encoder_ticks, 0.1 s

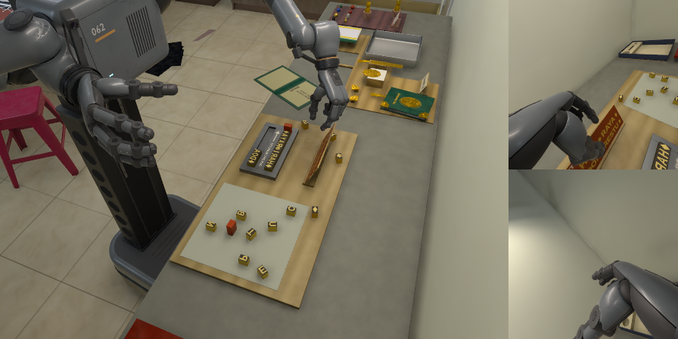R joints -38 95 63 140 -143 59 -21, 514 -279 522, 89 43 -12, 44 -90 4, 96, tips 17 -13 122, 29 106 123, 6 107 125, -18 107 121. L joints 31 76 -43 114 80 -46 27, 553 220 165, -19 -30 -94, -93 35 8, 19, tips 16 -22 123, 26 -71 125, 6 -44 75, -13 -40 67. Torso joints 713. Camera 864 -557 849, -39 56 -73, 85 53 -5
1612,3128,2763,3639,418,2724,1809,96,17,-13,122,29,106,123,6,107,125,-18,107,121,2406,2909,1562,3345,2961,1524,2357,19,16,-22,123,26,-71,125,6,-44,75,-13,-40,67,713

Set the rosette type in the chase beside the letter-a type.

1612,3129,2762,3638,417,2723,1810,96,17,-13,122,29,106,124,6,107,125,-18,107,121,2477,2827,1562,3175,3119,1437,2104,19,16,-22,123,26,-71,124,6,-44,75,-13,-40,66,713
